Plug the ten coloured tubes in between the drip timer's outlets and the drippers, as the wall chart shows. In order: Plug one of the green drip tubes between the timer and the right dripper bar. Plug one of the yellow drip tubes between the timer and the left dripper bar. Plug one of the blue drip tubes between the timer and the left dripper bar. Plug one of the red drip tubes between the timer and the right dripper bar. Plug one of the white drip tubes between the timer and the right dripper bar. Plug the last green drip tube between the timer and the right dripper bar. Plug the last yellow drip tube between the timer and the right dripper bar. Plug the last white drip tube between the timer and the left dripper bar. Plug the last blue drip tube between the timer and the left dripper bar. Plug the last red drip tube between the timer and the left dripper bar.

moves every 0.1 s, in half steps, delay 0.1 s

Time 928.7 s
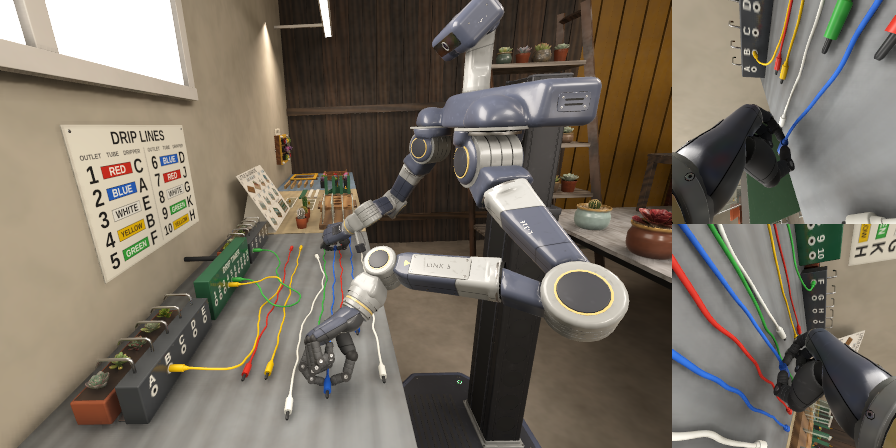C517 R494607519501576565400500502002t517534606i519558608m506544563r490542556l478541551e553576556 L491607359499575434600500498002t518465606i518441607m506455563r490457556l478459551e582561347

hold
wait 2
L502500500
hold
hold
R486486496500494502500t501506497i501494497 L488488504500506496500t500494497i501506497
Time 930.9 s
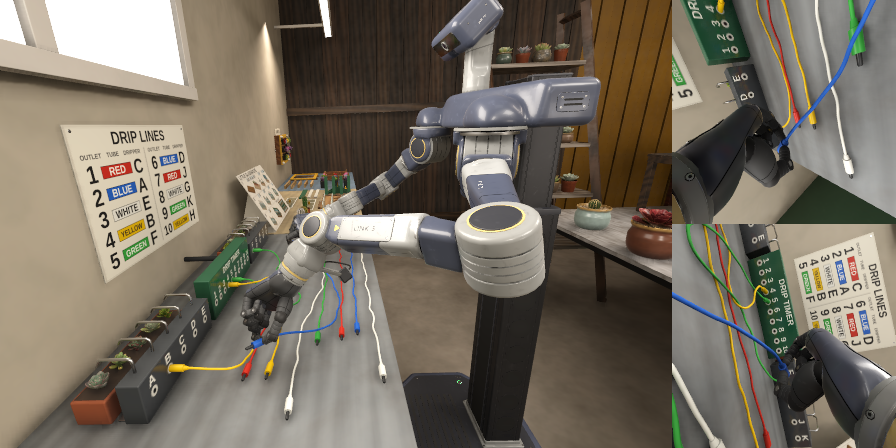C517 R460593499441575530428469438002t517534607i519557608m506545562r490543556l478542551e547560569 L460594372473566430569462438001t517464606i519441608m506455563r490457556l478459551e548536340

R471496457496466506500 L469494531502534502500
R471496457496466506500 L469496533504534502500t504480487i504520486
R471496455496466504500 L471498535504534502500
R473496455498466504500 L473498535506536504500
R473498455500466504500 L473498535510534504500
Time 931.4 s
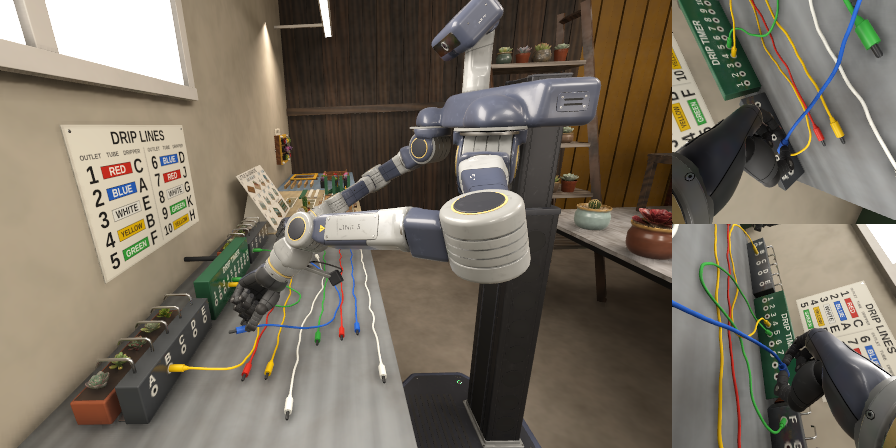C517 R451592486432573507452463420002t517534607i519557608m506545562r490543556l478542551e539552570 L450593381452567443545463419001t518464606i518441608m506455563r490457556l478459551e543532341

R473498453500468504500 L471500535512534502500
R471500453502468504500t503520488i504482487 L469502537512534502500
R471504453502468504500t503519488 L467504535514532502500
R467508453504470504500t502516491i503485490 L465512531516532502500t501481488i504518488
R463516457504472504500t502512493i503489493 L465522527516530502500t501480487i504518487
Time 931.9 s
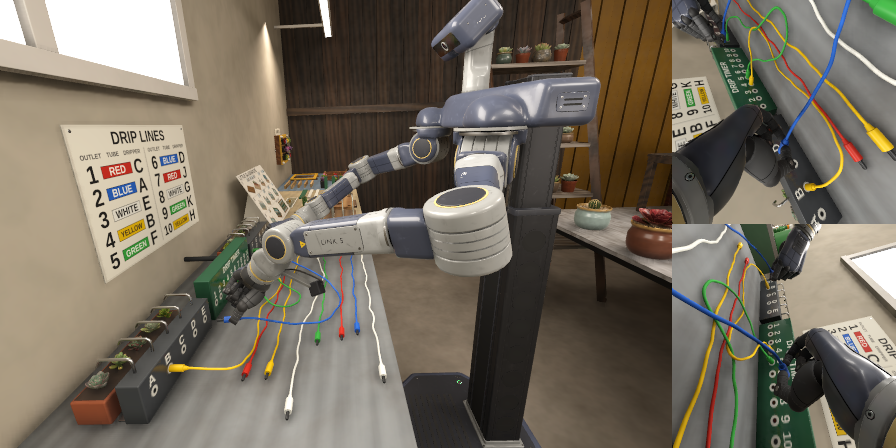C517 R442593471431571485483464408002t517534607i518557608m506545562r490543556l478542551e525542564 L439594392436571471515474405001t519465607i518441608m506455563r490457556l478459551e539531343

R459532471502478504500t501511494i502490494 L464536515512524500500t501482489i504517489
R458548489502484504500t502512493i501488492 L464544507508518500500t501483489i504516489e473554537
R464546499500490502500t502514493i499486491 L470540505504512500500t500485491i503515490e473534533
R474532503t503510495i502490494 L478528502t500489494i502511493m500499499l500499499
R488516502i502490494 L488512502500500502500t500490495i502510494m500500499
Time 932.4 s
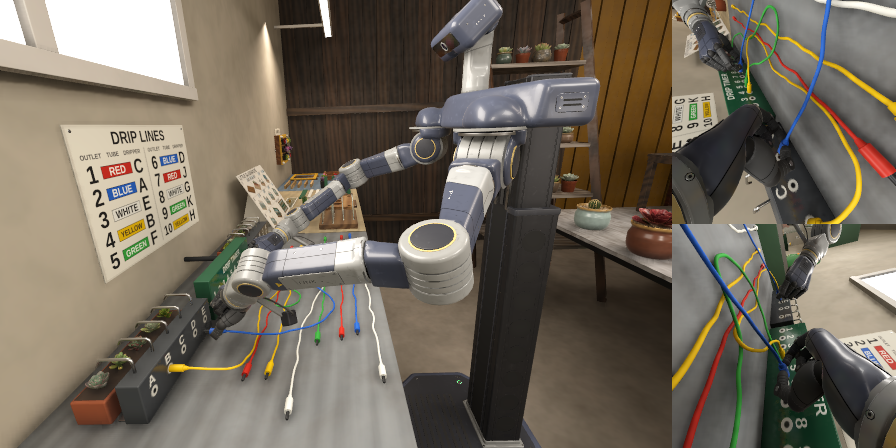C517 R431603465433570475499465406002t517534607i519557608m506545562r490543556l478542551e516543552 L429604396433573489498483401001t518465607i519441608m506455563r490457556l478458551e533545351

hold
L504498500
R502498502
hold
hold
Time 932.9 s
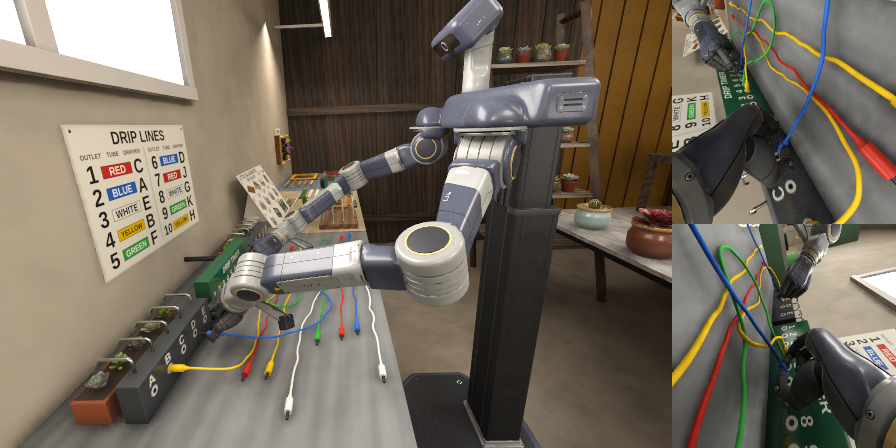C517 R430605465432569475499465406002t518534607i519557608m506545562r490543556l478542551e515545550 L429605396432572489499483401001t518465607i518441608m506455562r490457556l478458550e532546352

hold
R494500500502494498500 L494496502498502490500
R488498498502490496500 L488494504498502482500
R486498500 L486494504500500486500
R488498500500498498500 L490496502
R492496500 L492498502
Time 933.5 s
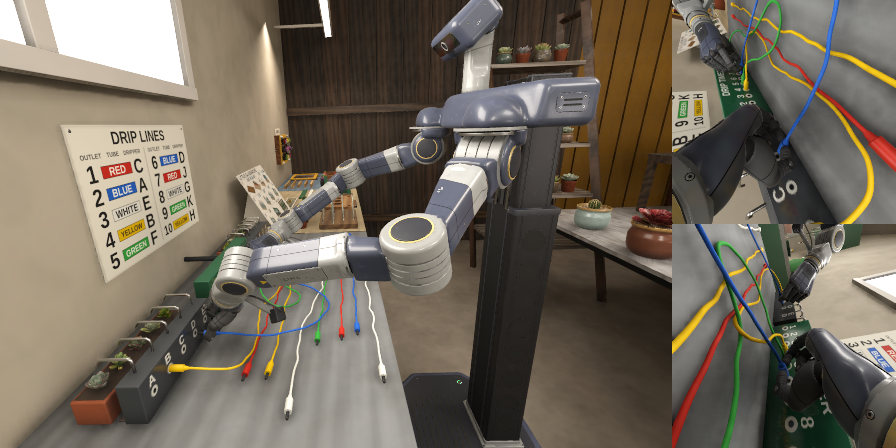C517 R427605465435571473502466406002t519534607i519557608m506545562r490543556l478542551e513543547 L426605396439578488496483402001t518465607i518441608m506455562r490457556l478458550e526543355

R494496502 L494498500
R492498502 L492496500
R488498502 L488496502
R486498502t500512494i502490494 L486498500
R484498504t500514492i502488493 L486498498t500488493i502511493m500500501l500501501
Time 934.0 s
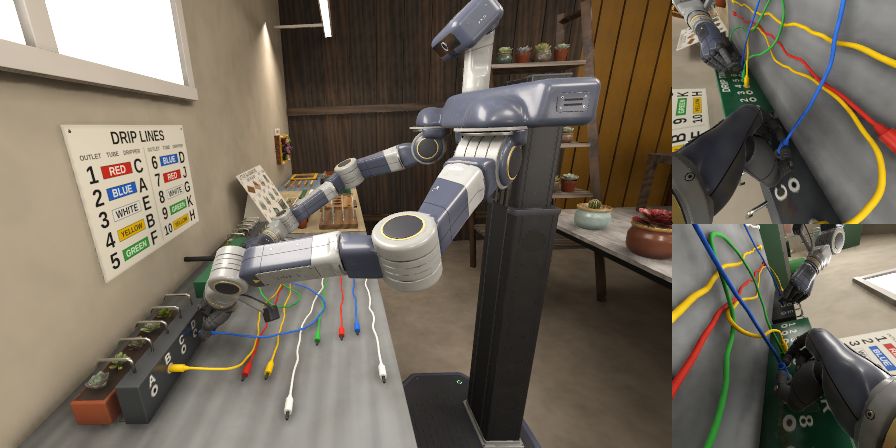C517 R425605465436571472503466406002t520534607i519557608m506545562r490543556l478542551e511542544 L424605397439578489496483402002t518465607i518441608m506455562r490457556l478458550e524543358

Rt499516491i502486492 Lt500486492i503513492
Rt500518490i502484490 Lt500484490i503515490
Rt500520488i502482488 Lt501482489i504516489
Rt501522486i504481487 Lt501480487i504518488
L496498500t501479486i504519487
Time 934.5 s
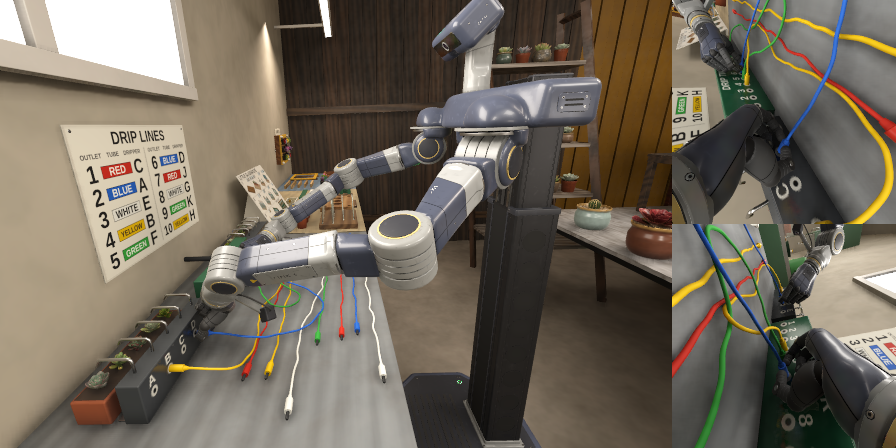C517 R424605465436571472503466406002t519534607i518557608m506545562r490543556l478542551e511542543 L422605396439578489496483402002t519465606i519442607m506455563r490457556l478459551e523544359

hold
Rt500517490i503485491 Lt500483490i503515491
R498498502t500506497i501494497 L498498498t500494497i501506497
R502498500t500499500i500501500 L500500498t500501500i500499500
R502498498t500498500i500502500 Lt500503500i499498500
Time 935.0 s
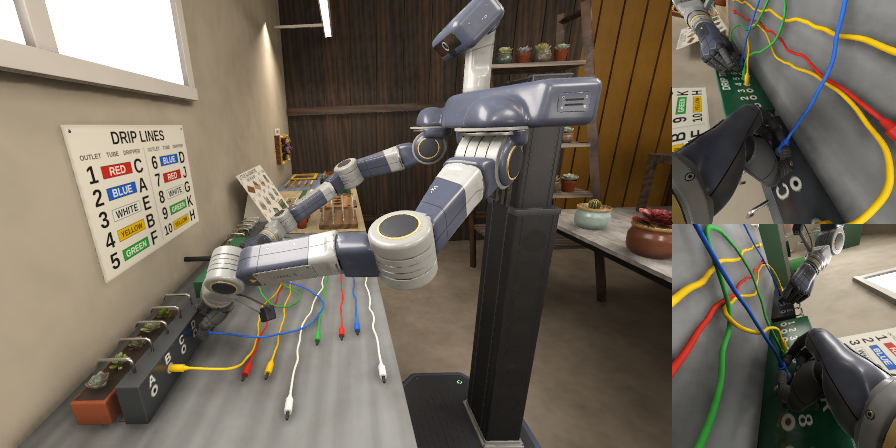C517 R424605465436571472503466406002t519534607i518557608m506545562r490543556l478542551e511542543 L422605397439578489496483402002t519465607i519442607m506455563r490457556l478459551e523544359

R504498498t500496500i500504500 L502498498t500504502i499497500
R508498500500500502500t500495500i500505500 L506498500500500502500t500504500i500497500
R512498502500504502500t499496500i499505500m500499505r500498504l500499504 L512498502500500506500
R520500502500506502500t499500500m500498507l500499503 L520500504498500510500i500498500m500501503r500501502l500500501
R524502502500508504500m500499509r500498507l501498505 L524500502498498512500t499501500m500501507r500504504l500500503
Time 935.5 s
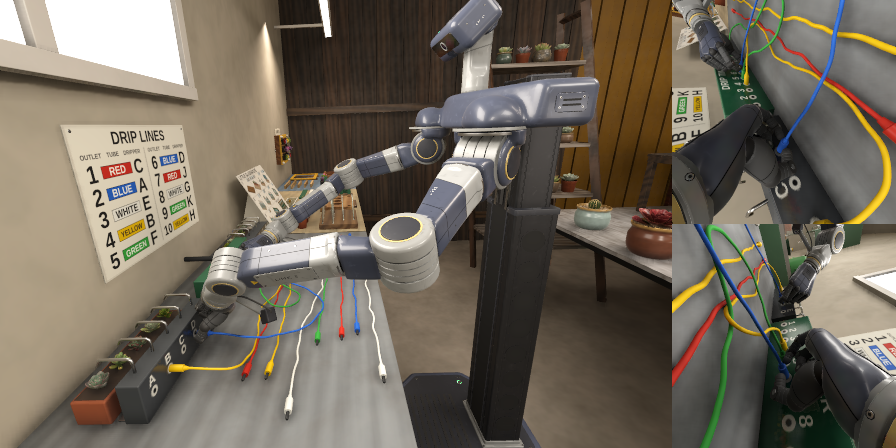C517 R424605465435571473502466406010t519528607i518563608m506545563r490543557l478541552e511542545 L423605396437577489497483402008t519470607i518438607m506455563r490457556l478459551e524544358

R518502502t499502500m500500506r500500504l500500503 L518498504500498508500m500502507r500501505l501501503
Rm500500504r500500504l500501503 Lm500500506r500501503l501502505
Rl500500502 Lm500500505r500499504l501501503
Rm500500502r500500502
Rr500500502 Lr500499503l500500502
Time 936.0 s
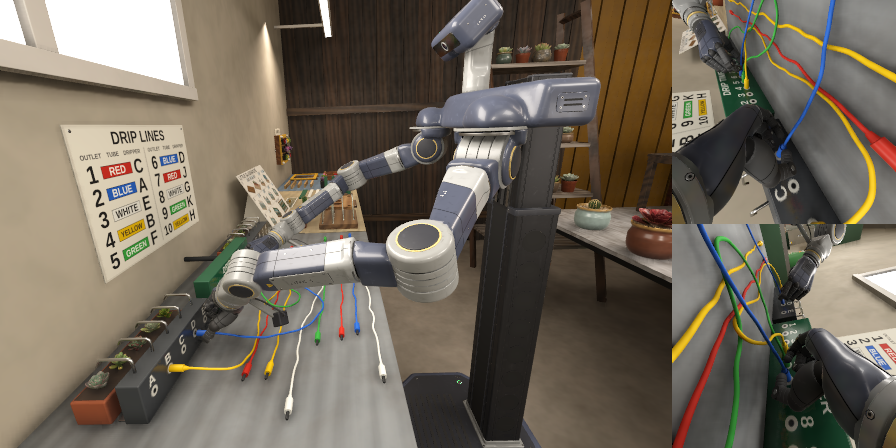C517 R427605465432570476499466406009t518530607i518564608m506543573r490541564l478541557e514545548 L426605397433573487499482402009t518470607i518436607m506457572r490459562l478460556e529546354

Rl501500501 Lr500500502
Rr500499501 Ll500500502
Rl500500501 Lr500501501
R502498500498502500500t500504500i501496500l500499501 Lt500496500i500503501m500500501r500501502l501501501
R504498500t500505500i501495500 L502500500500502502500t500495500i500504501r500501501
R506498500i501495500 L504502500i500505501e498500502
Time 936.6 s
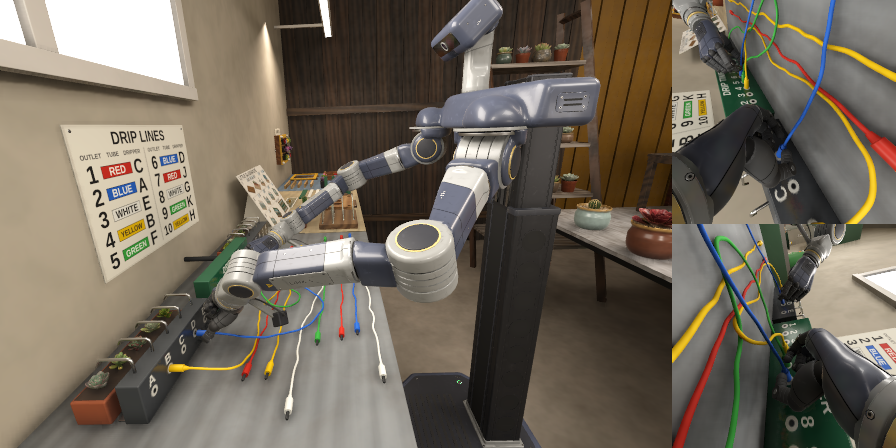C517 R427605465432570476498466406008t518531607i518564608m506543574r490540566l478540559e514545548 L426605397433573487499482402008t518470607i518437608m506457574r490459565l478460559e529546354

R504498500i500495500 Lt500497500i501505500
R502498500i500495500 Li501506500
R500496502t499501500i500495500 L500496502t500498500i501506500
Rt500502500i501495500 L500492502i501506499
R496496504t500503500i501495500 L496492502t500501499i500502499
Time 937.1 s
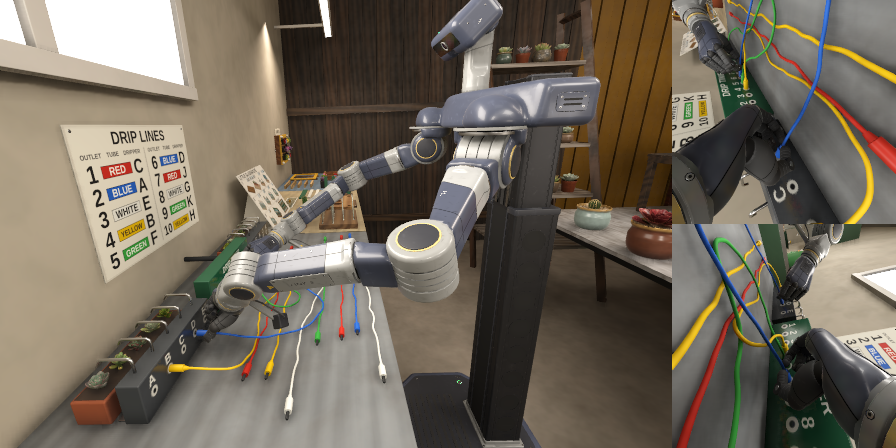C517 R428605465432570476498466406000t518535607i519556608m506543574r490540566l479539560e514545548 L426605397433573488498482402000t518465607i519444609m507457574r490460566l479461559e529546354

R492496504t500501498i500497498 L492496502t500496497i501506496m500500498r500500499l500500499
R488498504t500507495i501492495m500500498r500501498l500501498 L488498500t501491495i502510494m500500497r500500497l500500497
R484498504t500513493i502488492m500500497r500500497l501500497 L486498500t500488494i502512493m500500497l501500497
R480498506t501514493i503487492m500500497r500500497l501501497 L482496498t500488494m500500497r500500497
R478500508m500500497r500500497l501501498 L478496496t500488494m500500497r500500497l501499497
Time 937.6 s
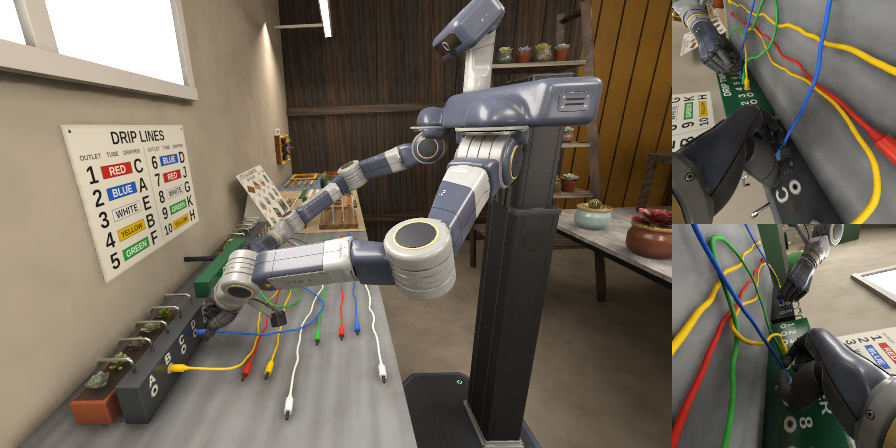C517 R427604465433570475499466406000t518535606i519554608m506543573r490541565l478539558e514544547 L425605397433573488497482402000t519465606i519447608m507457572r490460564l479461557e528546356

R476500508500502500500m500500497r500500497l501500498 L476496496m500500497
R474500511m500500497r500500497l500500498 L474496497m500500497r500500497l500500498
R472500511 L474496497m500500497r500500497l500500498
Rm500500497r500500497l500500498 L480496498500498502500
R490500506 L490494496m500500497r500499498l500499498
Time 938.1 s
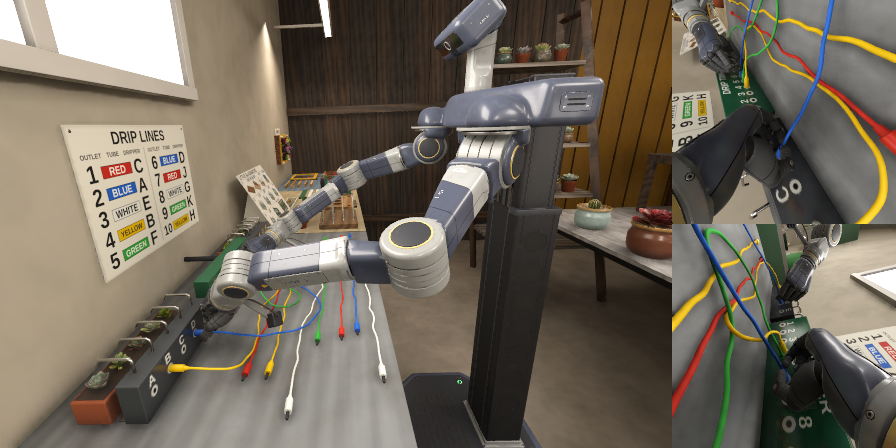C517 R425604465433570474499465406000t521534607i519553607m506543568r490540560l479540554e512544545 L424605397433574489497482402000t520464605i520447607m507456567r490460559l479461553e526546357

R498502504i502489495m500500497r500501498l500501498 L498496498
R500502504 L500496498
R500502504i502489494m500501498r499501499l500501499 Lm500499498r499499499l500499499
hold
Rm500501498r500501499l500501499
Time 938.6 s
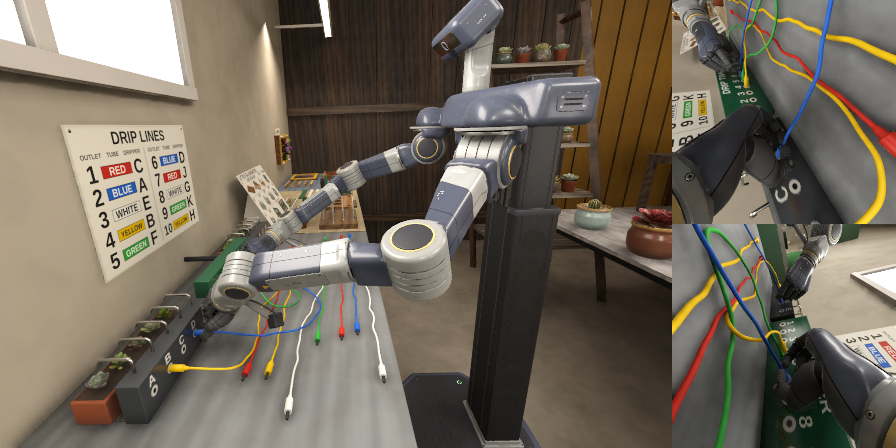C517 R426604465433570475499465406000t521535607i519553607m506544564r490541557l478541552e513544546 L424605397433573488498482402000t519464605i520448608m507456564r490459557l479459551e527546356

Rm500501499r500501499 L498496500t500489495r500499499l500499500
R500500502t498510494i501494496m500500502r500500501l500500501 L498498500t500493497i501506496m500500503r500500501l500500501
R502496500t497502497i499503499m500498507r500499506l501498504 L500500498t499500500i499496499m500502507r500501503l501502506
Rt497496500i498510500m500499507r500499505l500498505 Lt499506501i498489500m500500508r500501508l501502505
Rt497494502i498511501m500500506l500499503 Lt499507501i498489500m500500506r500501505l501502506
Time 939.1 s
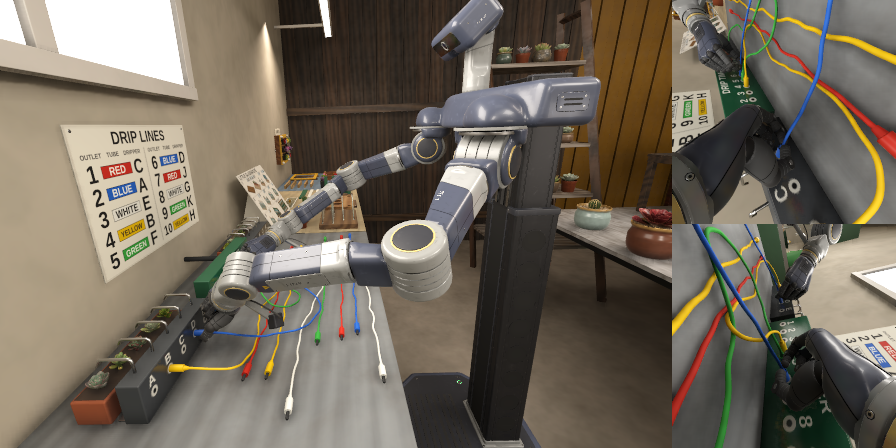C517 R426604465433570476498466406000t521535607i520554607m506544566r490541559l478541553e513544546 L424605397433573488498482402000t519464605i520446607m507456566r490459558l478459553e527547356

R504498500t497493502i498508501m500500503r500500502l500500502 L504498502t499507502i498491501m500500505
R506500502t497495501m500500504r500500502l500500502 L508498502t499503500i499497500r500500502l500500502
R508502504t498497499r500500502 L510496502r500500502l500500501
R512502502t500501499r500500502l500500502 L512496502t500499500i500501500r500500502l500500501
R510502502i500499500r500500502 L510496500r500500502e502494496
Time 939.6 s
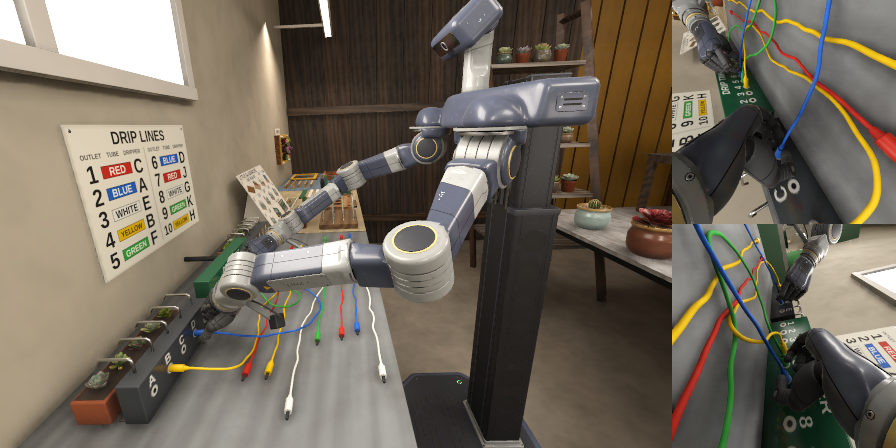C517 R426605465433570476498465406011t517528608i518565608m506543573r490541563l478540557e514545547 L424606397433573488498482402010t517471606i517435608m507457574r490460564l479461559e528547355

Rr500500502l501500501
hold
Rl501499501
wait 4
L504496502
hold
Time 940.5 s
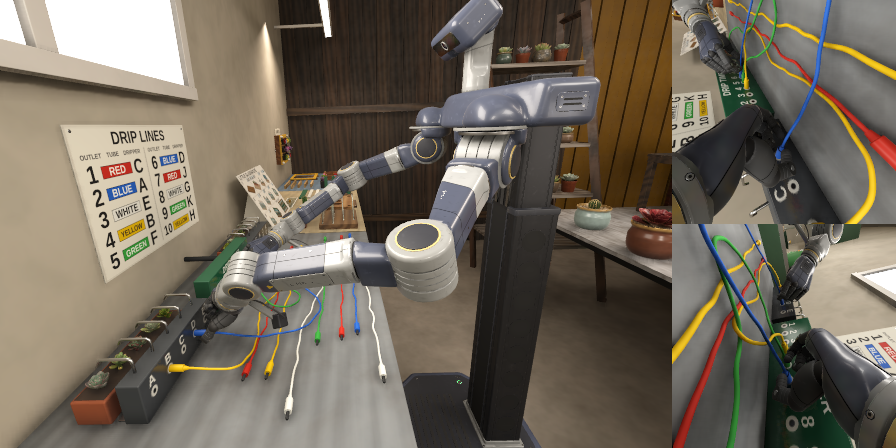C517 R427605465433570476498465406009t517530607i518564608m506543574r490540566l479539560e514545548 L426605397433573488498482402009t517470607i518435608m507457574r490460566l479461560e529546354

hold
hold
R512480502 L506490500
R524462504498502500500 L512480500502498500500
R532452513494510498500 L518472500504490502500
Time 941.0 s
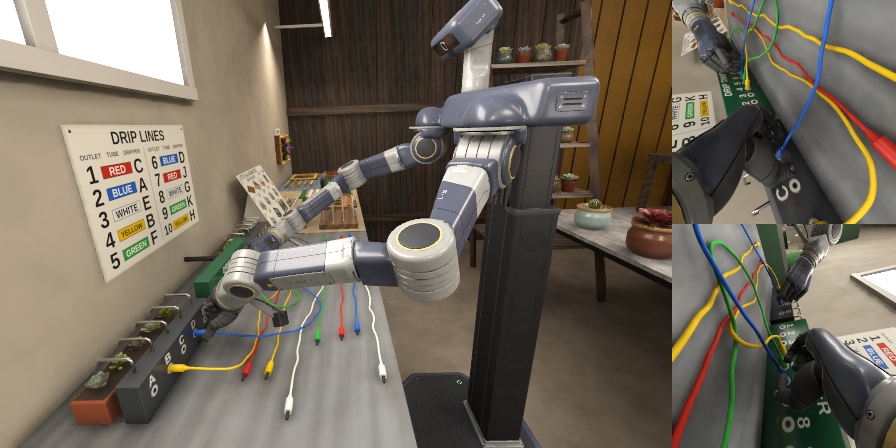C517 R429602465432570476498465406009t517529607i518564608m506543574r490540566l479539560e514544549 L426604397433573488498483402009t517470607i518435608m507457574r490460566l479461560e529545354

R535454527492520496500 L520468502508480502500
R529466543488526496500 L518468500512472504500e518474476
R523480556486530498500 L518472498512468504500e518468476
R519488558486532498500 L520476496512468504500e516464478
R515492558488532500500 L522480492512468504500
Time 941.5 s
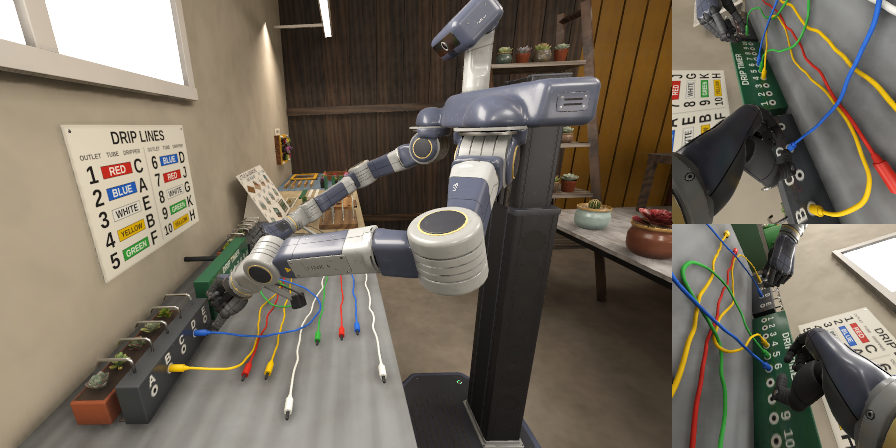C517 R436593476430569484477456413009t517529607i518564608m506543574r490540566l479539560e525546562 L431596396434573480521492403009t517470607i518435608m507457574r490460566l479461560e535539347

R515494556492534500500 L522488488512466506500
R515496554494534500500 L524492486512466506500
R513496554494534500500 L524496486510468504500
R513498554496534498500e548546491 L520498482508466506500
R513498552500534498500e538536489 L518498482506464506500
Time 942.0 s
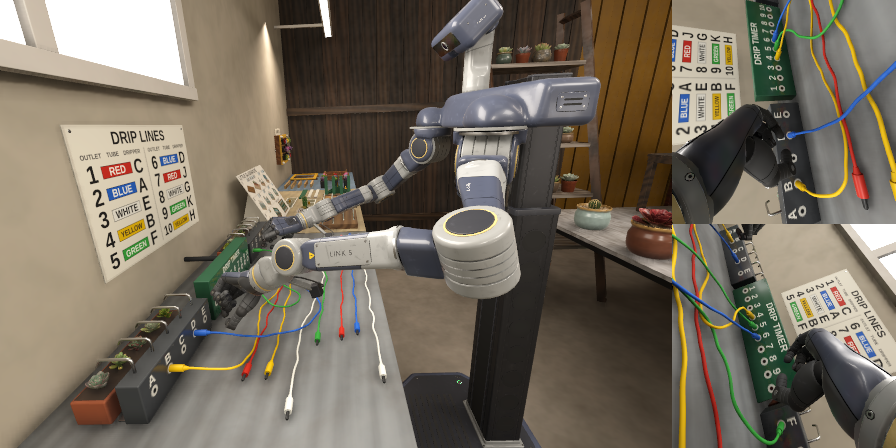C517 R439592492428569502451450429009t517529607i518564608m506543574r490540566l479539560e543562565 L437594391439573467550503413009t517470607i518436608m507457574r490460566l479461560e542538343

R513498552504534498500 L518498480504464504500
R513498550506534496500 L518498480504464504500
R513500550506534492500 L518500480502466504500
R511500550508534490500 L518502482500466502500e511548530
R511500548510532490500 L518502482500466500500e503538528
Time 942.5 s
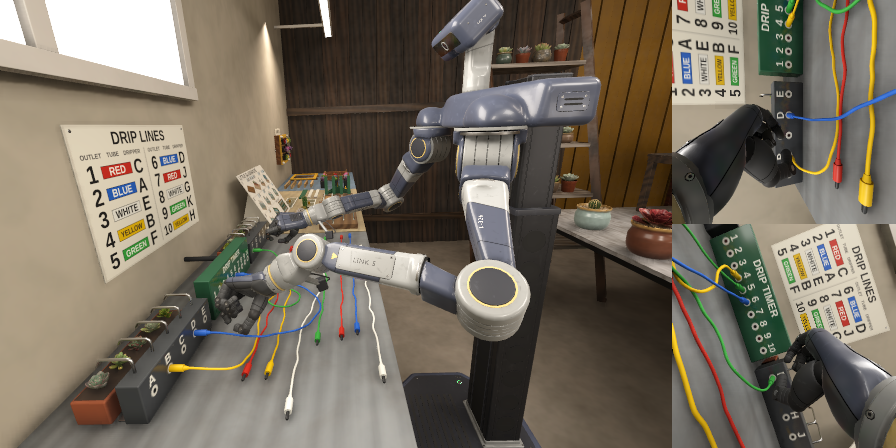C517 R443592507436572527428456446009t517529607i518564608m506543574r490540566l479539560e551571562 L442594385450572452575509435009t517470607i518436608m507457574r490460566l479461560e552561350

R513500546510532488500 L518502484500468498500
R511500546512530486500 L518504484500470498500
R511502546512530482500 L516506486500470498500
R511502548510530482500 L514510486498470496500
R511504546510528482500 L512514488498470496500
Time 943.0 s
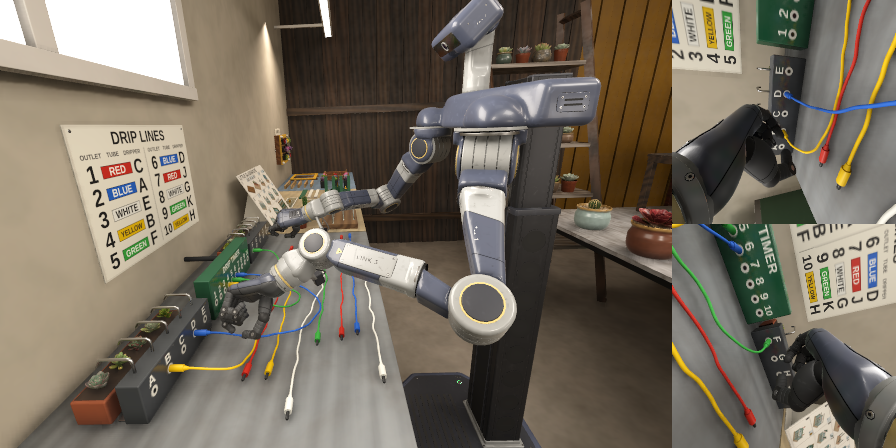C517 R446593520457575550410471467009t517529607i518564608m506543574r490540566l479539560e548571559 L447596380468573440591508460009t517470607i518436608m507457574r490460566l479461560e552570357

R511508548510528480500e468484497 L512518490500472494500
R511514546510528478500e468484495 L510520492500472494500
R511520544508526480500e472488491 L508522496500472494500
R511530538506526480500 L506524496502474494500
R509538534506524480500 L504524498502476494500
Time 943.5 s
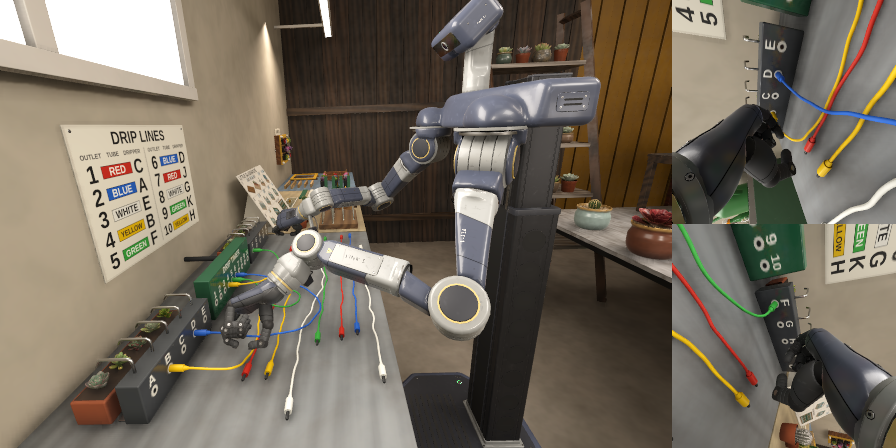C517 R449596532484576562401489487009t517529607i518564608m506543574r490540566l479539560e540568558 L450601377487575435599503484009t517470607i518436608m507457574r490460566l479461560e547573364

R506542522504516488500 L504524498500484496500
R504540512502506496500 L504522500
R504526504 L504512500500498500500
R502508502500500500500
hold
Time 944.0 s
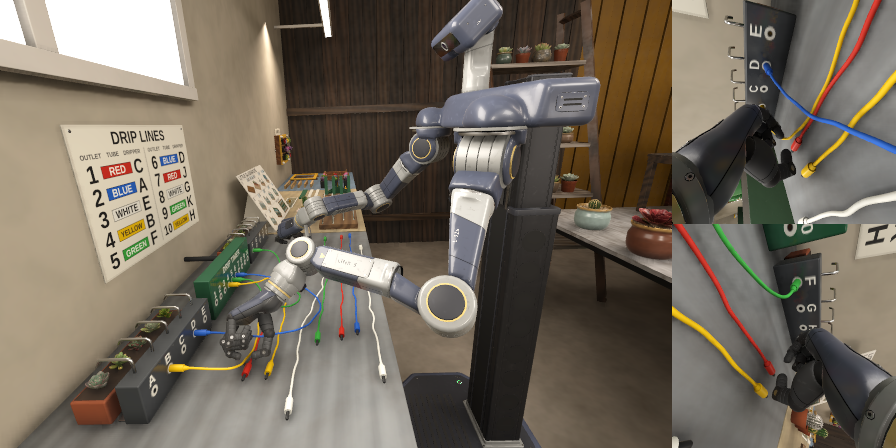C517 R451607538499575566400500499009t517529607i518564608m506543574r490540566l479539560e539569554 L451607377498575434600500496009t517470607i518436608m507457574r490460566l479461560e544574367

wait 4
R502498498
hold
hold
hold
R502508500500500488500 L500506498500500490500
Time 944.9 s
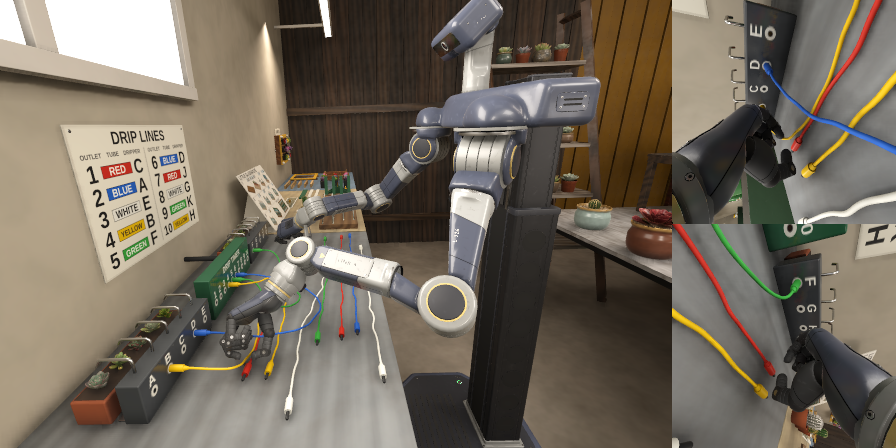C517 R451607538499575566400500500009t517529607i518564608m506543574r490540566l479539560e538569554 L451607377498575434600500496009t517470607i518436608m507457574r490460566l479461560e544574367

R502518498500502478500 L500514498500500480500
R500522498500502480500 L500520498500500482500
R500520500500500488500 L500522498500500488500
R500514500500500494500 L500514500500500494500
R498508502 L498506502
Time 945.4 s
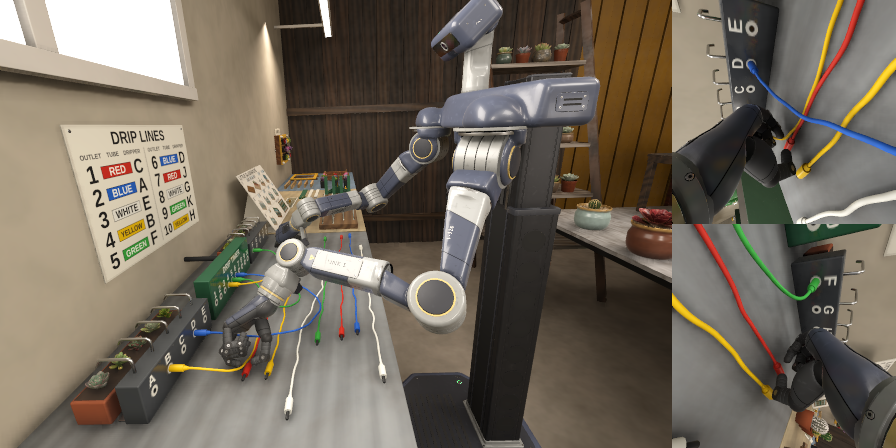C517 R451611537510575566401513500009t517529607i518564608m506543574r490540566l479539560e534568552 L450611376507575434599487496009t517470607i518435608m507457574r490460566l479461560e540572368

R492502500 L494502502
R486500500 L490500500
R484500498500500504500 L490500500500500502500
R486500500500500508500 L490502500500500506500
R492500500500498514500e506502504 L494502500500500514500e508504496
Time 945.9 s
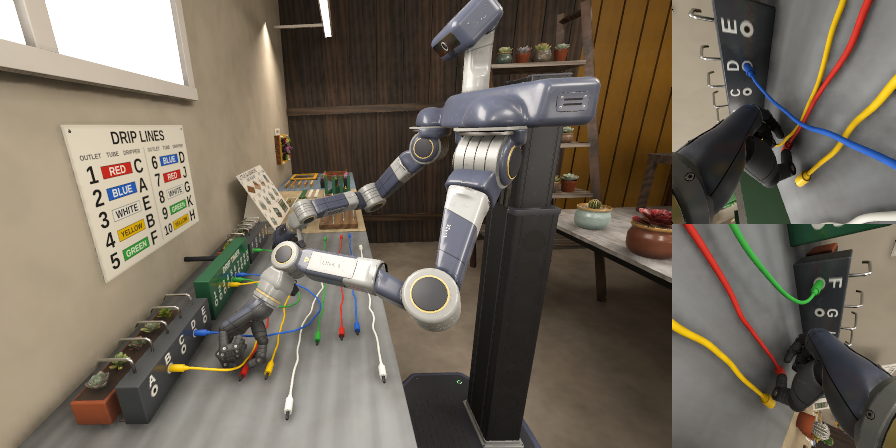C517 R448612538511575566401513501010t517529607i518564608m506543574r490540566l479539560e532567550 L448612377507575434599487496009t517470607i518435608m507457574r490460566l479461560e538572369

R498502500500498518500t501501500e514506508 L498502502500502520500
R502502500498500516500 L502500502500502516500
R504500500498500510500 L504498500500500510500
R504498500500500506500
hold
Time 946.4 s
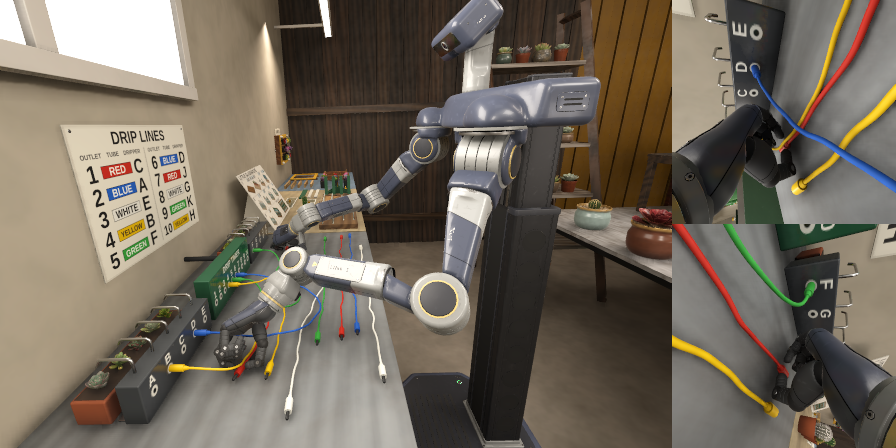C517 R447613537501576565400501500009t518530607i518564608m506543574r490540566l479539560e535569552 L447613377497575434600500496009t517470607i518435608m507457574r490460566l479461560e542574369

hold
hold
hold
hold
hold
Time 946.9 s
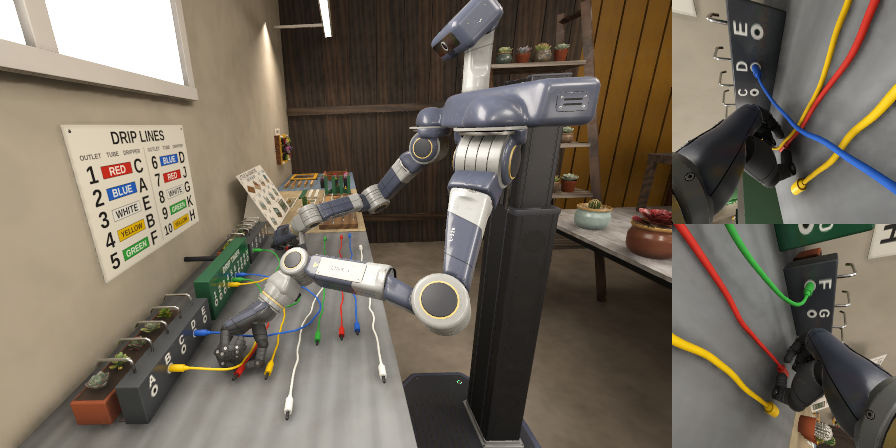C517 R447613537500576565400500500009t518530607i518564608m506543574r490540566l479539560e536569552 L447613377497575434600500496009t517470607i518435608m507457574r490460566l479461560e542574369

L502500498
hold
hold
hold
L502486500
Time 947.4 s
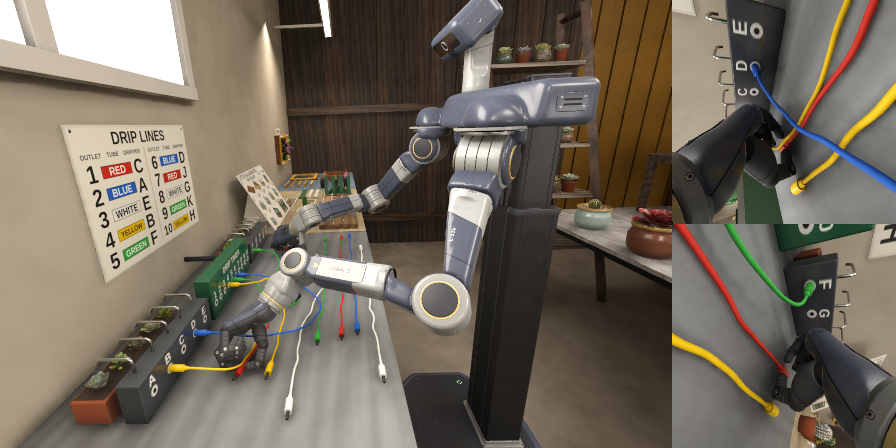C517 R447613537500576565400500500009t518530607i518564608m506543574r490540566l479539560e536569552 L447613376497575434600500496009t517470607i518435608m507457574r490460566l479461560e542574369

L502472500
L504468502
L504474504
L504484502
hold
